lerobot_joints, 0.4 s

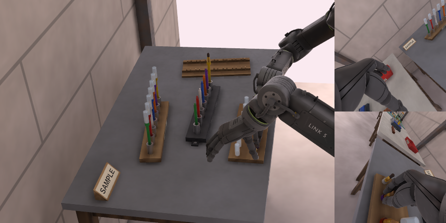R joints 39 34 -74 124 36 -64 18, 349 19 835, 0 0 -100, 44 90 0, 5, tips 12 30 106, 21 47 106, 5 48 107, -9 34 55, -18 33 50. L joints -66 73 94 125 88 -81 18, 363 437 1117, 0 0 -100, -100 0 0, 81, tips 13 10 103, 18 -89 104, 3 -90 105, -11 -90 102, -24 -88 86. Torso joints 726. Base. Camera 217 1435 1929, 23 -80 -56, -97 -22 -9
{"right_j1.pos": 39.1, "right_j2.pos": 33.8, "right_j3.pos": -73.7, "right_j4.pos": 124.2, "right_j5.pos": 36.5, "right_j6.pos": -64.0, "right_j7.pos": 18.3, "right_grip.pos": 6, "right_thumb_x.pos": 12.4, "right_thumb_y.pos": 30.4, "right_thumb_z.pos": 105.7, "right_index_x.pos": 20.7, "right_index_y.pos": 47.4, "right_index_z.pos": 105.8, "right_middle_x.pos": 5.3, "right_middle_y.pos": 48.3, "right_middle_z.pos": 106.6, "right_ring_x.pos": -8.5, "right_ring_y.pos": 33.7, "right_ring_z.pos": 55.3, "right_little_x.pos": -18.2, "right_little_y.pos": 32.9, "right_little_z.pos": 50.1, "left_j1.pos": -66.0, "left_j2.pos": 72.8, "left_j3.pos": 93.7, "left_j4.pos": 125.3, "left_j5.pos": 88.1, "left_j6.pos": -80.6, "left_j7.pos": 18.3, "left_grip.pos": 100, "left_thumb_x.pos": 12.6, "left_thumb_y.pos": 10.4, "left_thumb_z.pos": 103.3, "left_index_x.pos": 17.7, "left_index_y.pos": -89.1, "left_index_z.pos": 104.2, "left_middle_x.pos": 3.4, "left_middle_y.pos": -89.6, "left_middle_z.pos": 105.2, "left_ring_x.pos": -10.5, "left_ring_y.pos": -90.1, "left_ring_z.pos": 102.1, "left_little_x.pos": -23.6, "left_little_y.pos": -87.9, "left_little_z.pos": 85.7, "t1.pos": 726.3, "forward.pos": 0.0, "left.pos": 0.0, "turn_left.pos": 0.0}

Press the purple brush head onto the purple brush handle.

{"right_j1.pos": 40.1, "right_j2.pos": 33.6, "right_j3.pos": -73.1, "right_j4.pos": 125.3, "right_j5.pos": 37.5, "right_j6.pos": -65.5, "right_j7.pos": 18.8, "right_grip.pos": 0, "right_thumb_x.pos": 13.4, "right_thumb_y.pos": 42.4, "right_thumb_z.pos": 101.7, "right_index_x.pos": 19.2, "right_index_y.pos": 44.8, "right_index_z.pos": 104.2, "right_middle_x.pos": 5.3, "right_middle_y.pos": 44.3, "right_middle_z.pos": 103.6, "right_ring_x.pos": -8.5, "right_ring_y.pos": 33.7, "right_ring_z.pos": 52.3, "right_little_x.pos": -17.2, "right_little_y.pos": 32.9, "right_little_z.pos": 48.1, "left_j1.pos": -66.0, "left_j2.pos": 72.7, "left_j3.pos": 93.7, "left_j4.pos": 125.3, "left_j5.pos": 88.1, "left_j6.pos": -80.6, "left_j7.pos": 18.3, "left_grip.pos": 100, "left_thumb_x.pos": 12.6, "left_thumb_y.pos": 10.4, "left_thumb_z.pos": 103.3, "left_index_x.pos": 17.7, "left_index_y.pos": -89.1, "left_index_z.pos": 104.2, "left_middle_x.pos": 3.4, "left_middle_y.pos": -89.6, "left_middle_z.pos": 105.2, "left_ring_x.pos": -10.5, "left_ring_y.pos": -90.1, "left_ring_z.pos": 102.1, "left_little_x.pos": -23.6, "left_little_y.pos": -87.9, "left_little_z.pos": 85.7, "t1.pos": 726.3, "forward.pos": 0.0, "left.pos": -0.1, "turn_left.pos": 0.0}
